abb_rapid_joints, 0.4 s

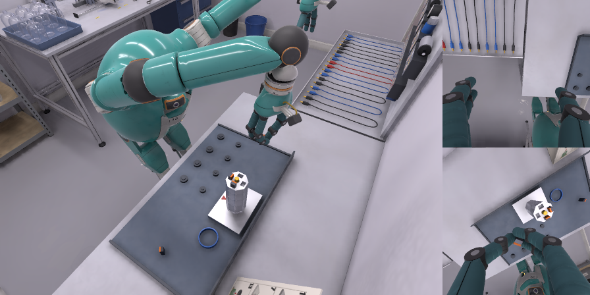R joints 146 44 -101 48 -58 107 -29, 593 -151 269, -5 -5 -100, -46 -89 7, 1, tips 0 -10 145, 12 2 144, -12 14 147. L joints 145 84 -88 81 -66 115 -58, 485 348 301, 0 0 -100, 0 -100 0, 126, tips 0 75 145, 12 -74 147, -12 -74 147. Torso joints 394. Base. Camera 748 -564 728, -38 54 -76, 83 55 -2
T_ROB_R: MoveAbsJ [145.8,44.5,-100.8,48.5,-58.1,107.2,-29.5], vmax, fine, tool0;
T_ROB_R: g_MoveTo 1.1;
T_ROB_R: Set_thumb [0.0,-10.1,144.7];
T_ROB_R: Set_index [11.5,2.3,143.9];
T_ROB_R: Set_middle [-11.5,13.9,147.0];
T_ROB_L: MoveAbsJ [145.5,84.0,-87.6,81.3,-65.7,115.1,-57.8], vmax, fine, tool0;
T_ROB_L: g_MoveTo 126.1;
T_ROB_L: Set_thumb [0.0,75.1,145.5];
T_ROB_L: Set_index [11.5,-74.1,146.5];
T_ROB_L: Set_middle [-11.5,-74.1,146.5];
Set_torso [394.3];
Set_base [0.0,0.0,0.0];

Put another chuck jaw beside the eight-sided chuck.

T_ROB_R: MoveAbsJ [142.1,57.8,-96.4,64.0,-66.2,103.7,-69.5], vmax, fine, tool0;
T_ROB_R: g_MoveTo 0.0;
T_ROB_R: Set_thumb [0.0,-5.1,142.7];
T_ROB_R: Set_index [11.5,1.5,143.3];
T_ROB_R: Set_middle [-11.5,2.9,143.0];
T_ROB_L: MoveAbsJ [145.5,84.0,-87.6,81.2,-65.8,115.1,-57.9], vmax, fine, tool0;
Set_base [-0.1,-0.1,0.0];
